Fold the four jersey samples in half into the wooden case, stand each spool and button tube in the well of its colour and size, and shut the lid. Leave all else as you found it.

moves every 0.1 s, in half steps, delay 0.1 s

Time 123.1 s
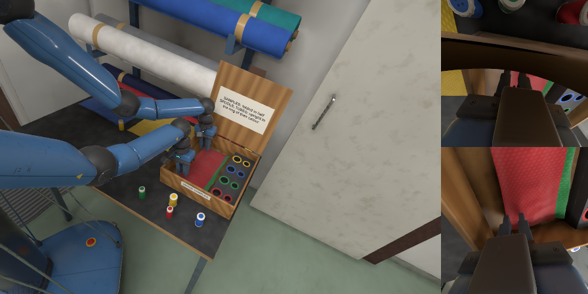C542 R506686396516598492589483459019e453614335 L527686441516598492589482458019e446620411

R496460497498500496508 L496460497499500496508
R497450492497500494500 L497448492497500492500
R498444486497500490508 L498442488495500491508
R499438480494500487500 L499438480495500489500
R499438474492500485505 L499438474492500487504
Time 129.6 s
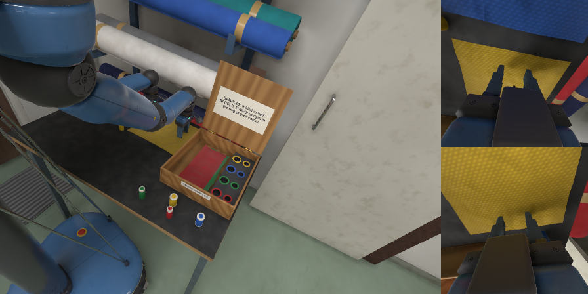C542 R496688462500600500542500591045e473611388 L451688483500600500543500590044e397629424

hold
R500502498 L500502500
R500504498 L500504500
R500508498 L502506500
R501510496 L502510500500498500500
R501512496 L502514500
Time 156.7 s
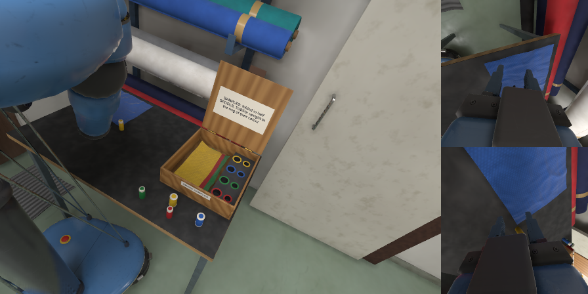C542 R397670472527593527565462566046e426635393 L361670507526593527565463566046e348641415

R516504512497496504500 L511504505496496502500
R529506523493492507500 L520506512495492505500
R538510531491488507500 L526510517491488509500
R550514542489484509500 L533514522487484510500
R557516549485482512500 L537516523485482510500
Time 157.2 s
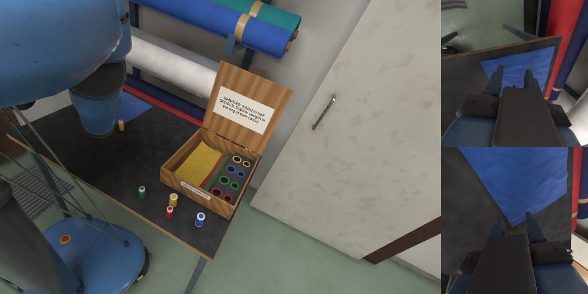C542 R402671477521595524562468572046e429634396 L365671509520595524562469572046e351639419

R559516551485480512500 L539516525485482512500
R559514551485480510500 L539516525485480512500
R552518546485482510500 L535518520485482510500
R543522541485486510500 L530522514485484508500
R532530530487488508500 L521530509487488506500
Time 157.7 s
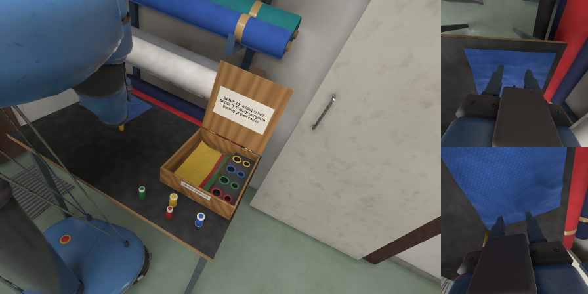C542 R418676490507599512550486585046e438629408 L375677516507599512551486585046e359630431

R521536520489490505500 L513536506489492505500
R511538511491494505500 L506538501491494505500
R504532503492496503500 L502532498493496505500
R500522500496498502500 L499522496494498503500
R500514500498498502500 L498514496498498500500
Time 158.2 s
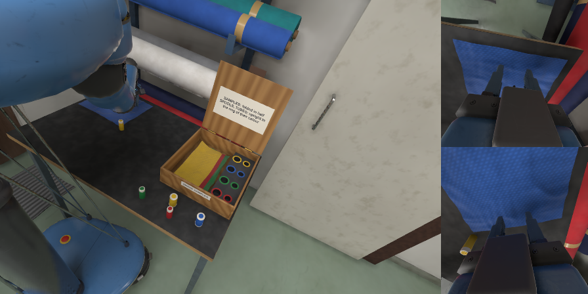C542 R424686495501600501544499590046e441621417 L379686517500600501544499590046e363623438

R500506500 L498506498500498500500
L500502500
hold
hold
R500502500 L500502500
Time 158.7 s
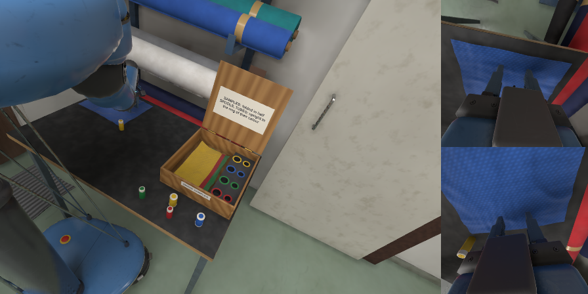C542 R424688495500600500543500590046e441620418 L379688517500600500543500590046e363622439

R500506500 L500506500
R502512498 L502510500
R502514498 L502514500
R500516500 L502516500
R500516500 L500516500
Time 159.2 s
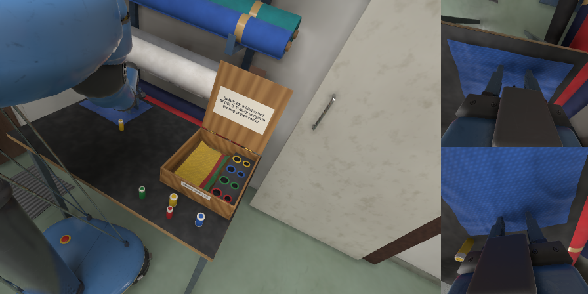C542 R424690495500600500543500590046e441619418 L379691517500600500543500590046e363621439

R500512500 L500512500
R500508500 L500508500
R500504500 L500504500
L500506500
hold
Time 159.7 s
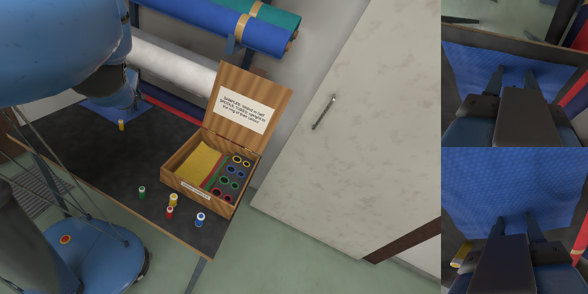C542 R424693495500600500543500590046e441618419 L379693517500600500543500590046e363621440

R500504500
hold
hold
R500504500500500500494 L500506500500500500493
hold
R500504500500500500494
L500506500500500500504
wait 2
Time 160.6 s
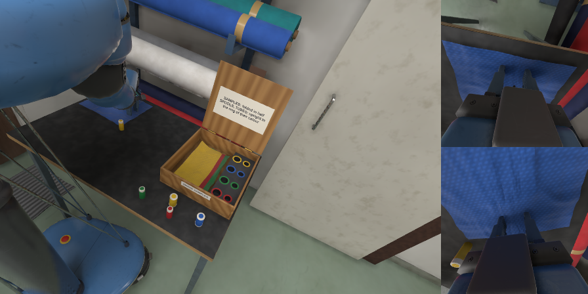C542 R424693495500600500543500590041e441618419 L379693517500600500543500590040e363621440

R500504502500500498496 L500506500498500500497
hold
R500504502500500500495 L500506500500500500496
hold
L500506498
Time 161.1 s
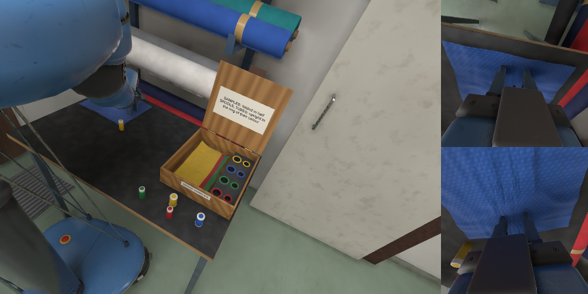C542 R424693495500600500543500590036e440618419 L379693517500600500543500590037e363620440

hold
R502504500500500500496 L500506498500500500495
hold
hold
hold
R500504500500500500495 L500506500498500500495
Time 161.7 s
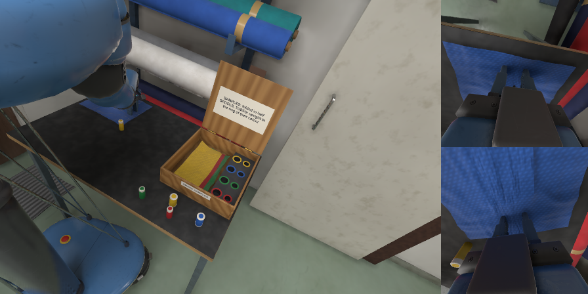C542 R424693495500600500543500590033e440618419 L379693517500600500543500590032e363621440

hold
hold
hold
hold
R500504500500500500495 L500506498500500500496
hold
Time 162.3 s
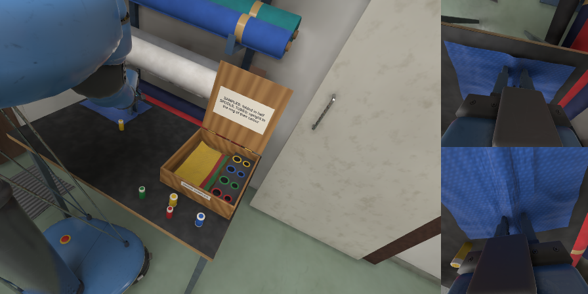C542 R424693495500600500543500590028e440618419 L379693517500600500543500590028e364620440

hold
hold
R502504502500500500496 L500506498498500500495
hold
L500506500
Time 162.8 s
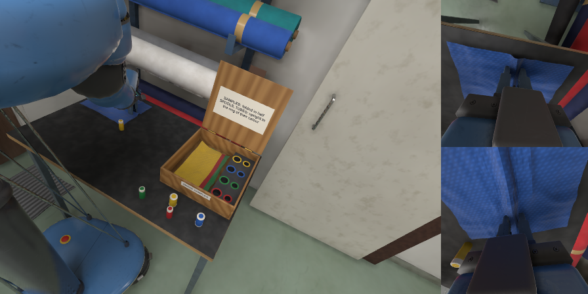C542 R424693495500600500543500590020e441618419 L379693517500600500543500590020e363620440

hold
R500504500500500500495 L500506500500500500495
hold
L500506498
hold
R500504500500500498495 L500506498500500500496
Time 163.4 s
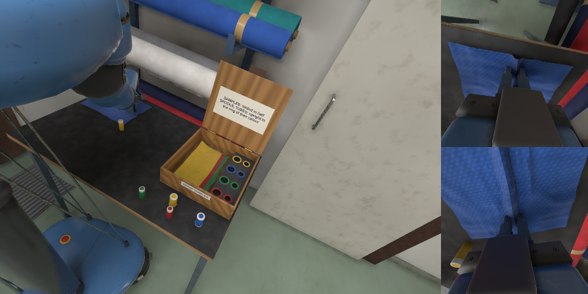C542 R424693495500600500543500590016e441618419 L379693517500600500543500590015e363620440

hold
hold
hold
R500504502500500500497 L500506500498500500496
hold
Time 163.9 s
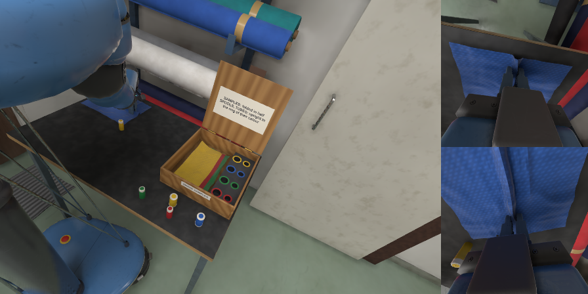C542 R424693495500600500543500590007e440618419 L379693517500600500543500590007e363621440

hold
hold
R502504500500500500497 L500506500500500500497
hold
R500504502500500500505 L500506498500502500505
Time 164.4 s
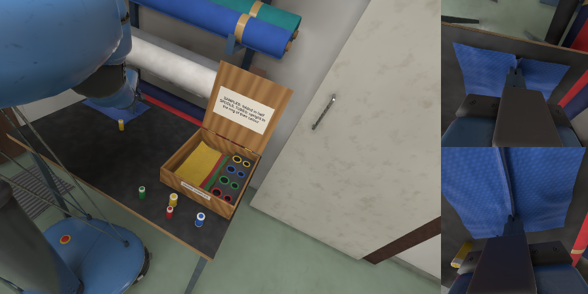C542 R424693495500600500543500590002e440618419 L379693517500600500543500590002e364620440

hold
R502504500500500500495 L500506500498500500495
hold
hold
hold
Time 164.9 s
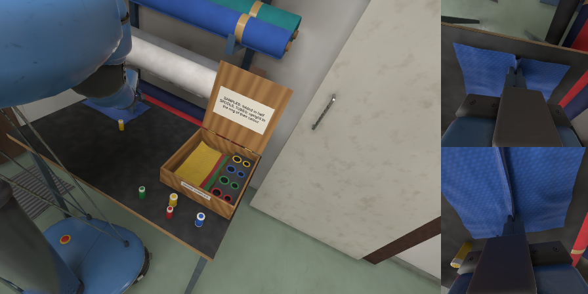C542 R424693495500600500543500590004e440618419 L379693517500600500543500590004e364620441

hold
hold
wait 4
R500498502 L500500498
R500486502e500480502 L500488498e499488496
R500468500e500464502 L500470500e500466498
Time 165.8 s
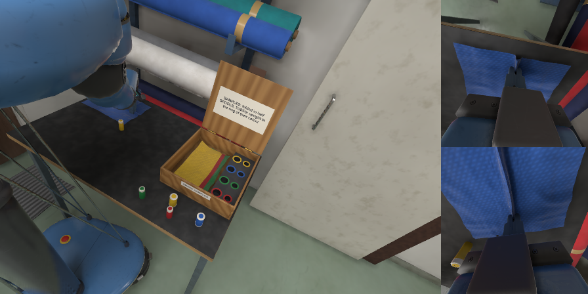C542 R424693495500600500543500590002e440618419 L379693517500600499543501590002e364620440

R500454498e500456500 L500456500e500456500
R499456496e500458500 L500456498e500458500
R500466498e500462502 L500466498e500464500
R500484500e500478502 L500484500e500480500
hold
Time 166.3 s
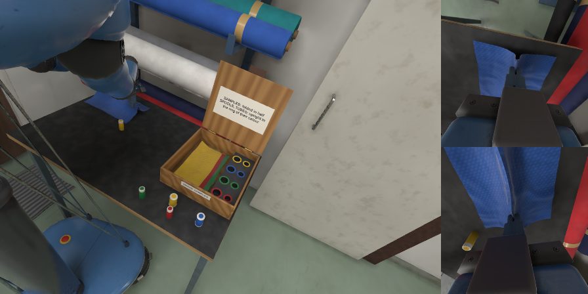C542 R424683495500600500543500590002e440608419 L379683517500600500543501590002e364610440

L500500502
hold
hold
R500494500 L500492498502500500500
R500488500 L500486498504500498500
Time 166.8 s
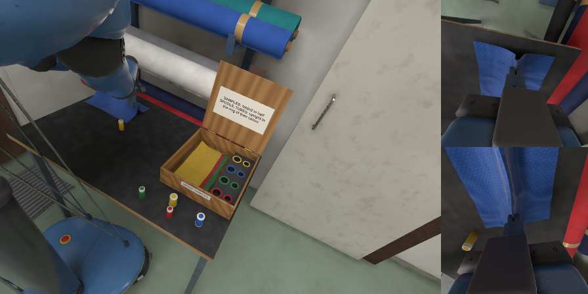C542 R424683495500600500543500590002e440608419 L379683517500600500543501590002e364609440

R500478500502500500500 L500478498504500498500
R500470498504500498500 L500470498506500497500
R500460498507500495500 L498460500508500497500
R498454498509500495500 L498454496509500495500
R493450495511500495500 L495450495511500495500
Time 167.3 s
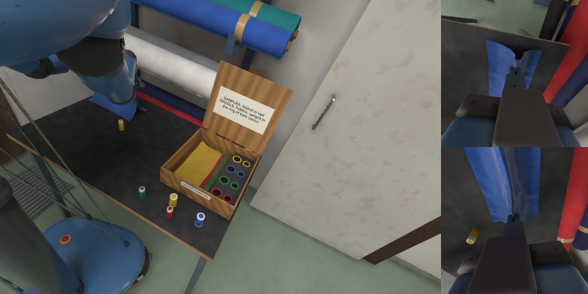C542 R424675496502600505543495590002e440611416 L379674517503600506543494590002e362614436

R491448489513502494500 L489450493513502494500
R486448486515504492500 L485448490515504492500
R480446482517504492500 L482446488515504492500
R477446481519504492500 L480446486517504492500
R475446479519504490500 L480446486519504492500
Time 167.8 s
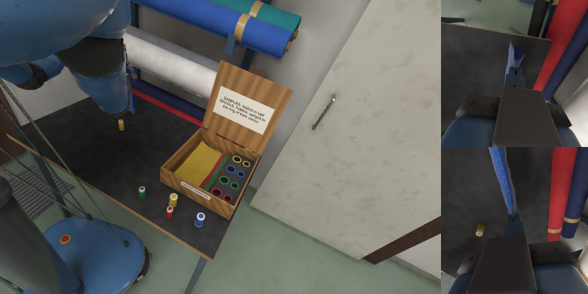C542 R420660492509598519544479587002e438618407 L375660515510598519544478587002e358622427

R473450477517504490500 L478450485519504490500
R468456474517506490500 L473456481517506490500
R464462470519508490500 L469464480517506490500
R460466467519508490500 L465468478519506490500
R457470463519508490500 L463470477519508490500
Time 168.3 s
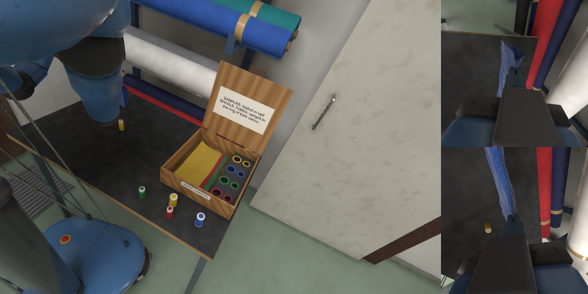C542 R411647485520591535546459579002e433623399 L368647510521591536545459579002e353628418

R457474463517508490500 L462474475519508490500
R462478469515506490500 L467478478515508490500
R468482474513506490500 L474482483513506492500
R478488483509504493500 L482488488509504495500
R487492490506502497500 L491492493506502497500
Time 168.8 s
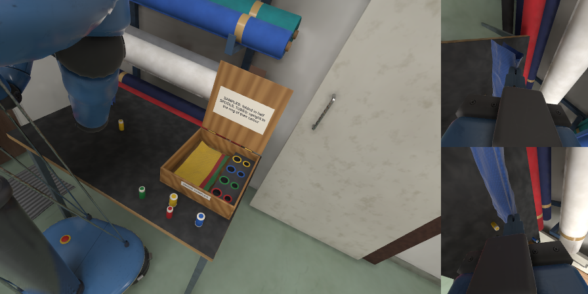C542 R400641476531583546546444569002e426625391 L359641504531582547546443568002e347633408

L496496497
hold
hold
hold
hold
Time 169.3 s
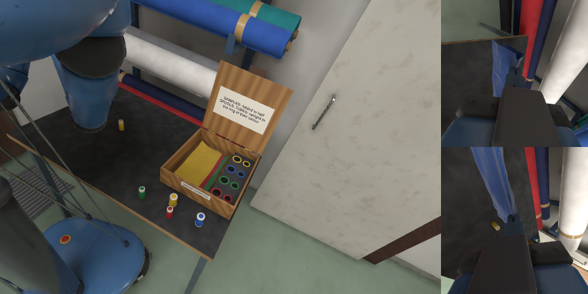C542 R399640475532582547546443568002e425625390 L358640503532582548546442567002e346634407

hold
hold
B500500496
B499500489
B497500480
B496500471
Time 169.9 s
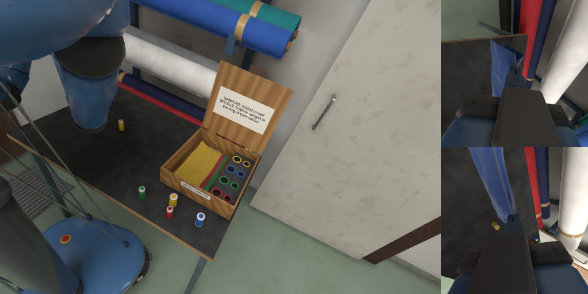C542 R401640475533582547547443567002e426625389 L360641504533582548547442567002e347634407

B496500463
B495500455
B494500448
B494500442
B493500437
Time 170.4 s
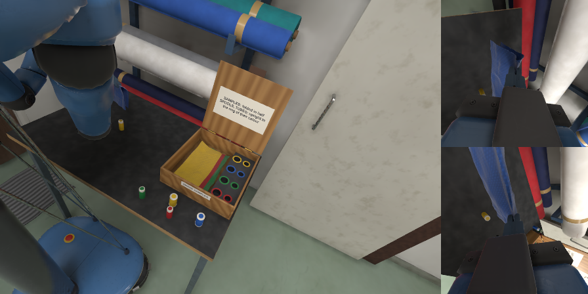C542 R421640471539582541557443559002e432625382 L385641505540582542557442559002e357634412

B492500432
B492500427
B492500424
B491500422
B491500421
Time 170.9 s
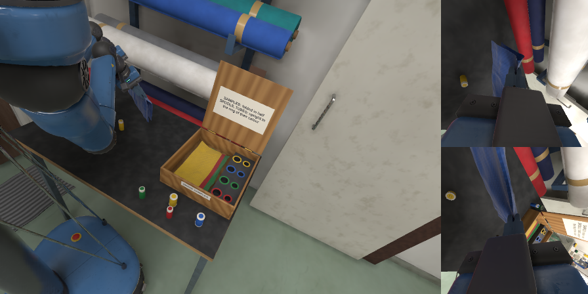C542 R453640456549582529571443542002e440625368 L427640499550582530570442541002e376634416

B491500421
B492500421
B492501422
B492501424
B491500428
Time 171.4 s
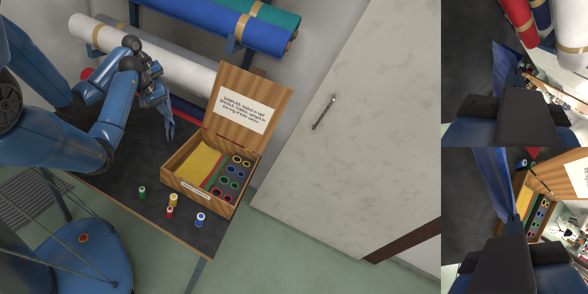C542 R484640429556582513580443518002e444625349 L472640478556582513580442518002e398634415

B492500432
R498498498 B493500437
B494500443
B495500450
B495500457
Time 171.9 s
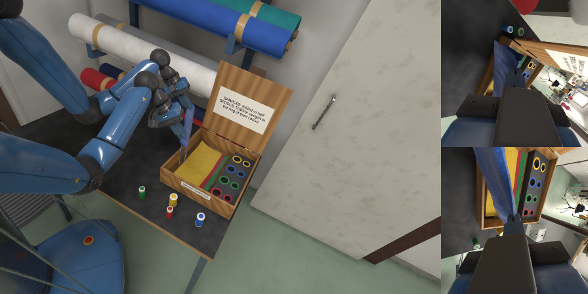C542 R501640400557582499582443497002e443625333 L503640451558582499582442497002e415634409

B496500465
B497500473
B498500481
B499500489
hold
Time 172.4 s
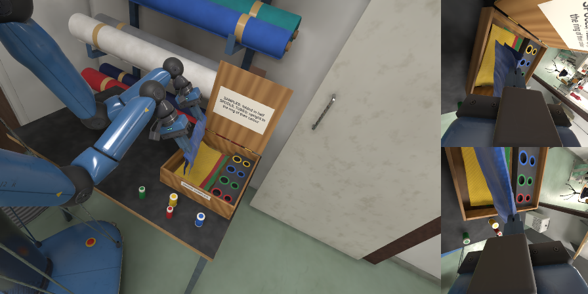C542 R507640385557582491581443487002e441625326 L515640435557582491581442487002e423634404

hold
hold
hold
hold
hold
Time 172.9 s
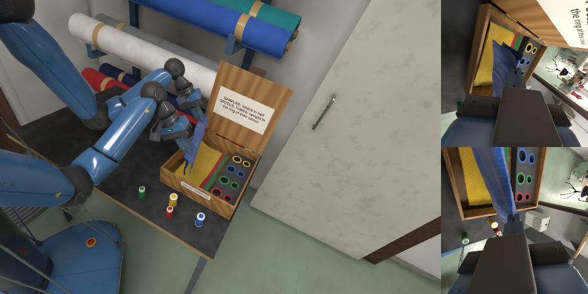C542 R508640385556582491581443486002e441625325 L516641434557582491580442487002e423634404

hold
hold
R504500499 L506500499500502500500
R508500499500502500500 L516500498500504502500
R516502498500506502500 L528500494500506502500
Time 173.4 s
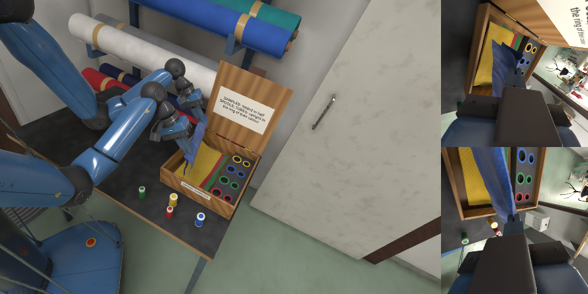C542 R508640384556582491581443486002e441625325 L517640434557582490580442486002e424634404

R524502497501508504500 L537502493501508504500
R532502496501510504500 L548502494501510504500
R536502495501512504500 L556504493501512506500
R538502495503512506500 L557504491503512506500
R536504497503512506500 L557502491502512504500
